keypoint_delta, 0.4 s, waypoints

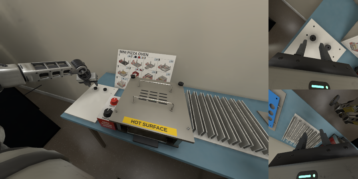R 445 213 41, 3 100 8, -84 7 -54, 43. L -303 413 512, -7 90 42, 99 0 17, 43. Base. Head 20 42. Camera 1345, 0 67 74, 100 0 0

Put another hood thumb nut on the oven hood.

R500500500 L490549522509500496508501507 B500500500 E499500
